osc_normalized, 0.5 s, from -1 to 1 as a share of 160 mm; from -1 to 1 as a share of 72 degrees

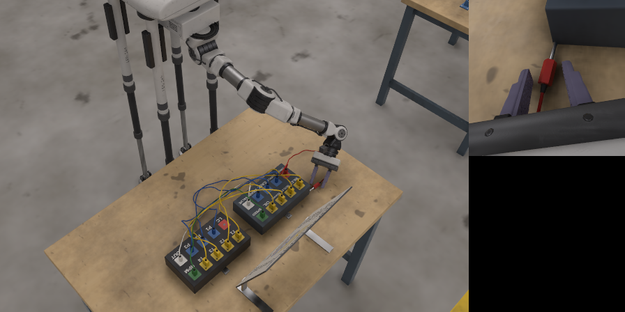R 899 20 16, 27 -76 -58, -94 -34 0, 39. Base. Camera 1512 -1082 1649, -45 45 -77, 70 72 1

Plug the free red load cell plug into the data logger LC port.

[0.010, -0.030, -0.030, 0.000, 0.000, 0.000, 1.00, 0.000, 0.000, 0.000]
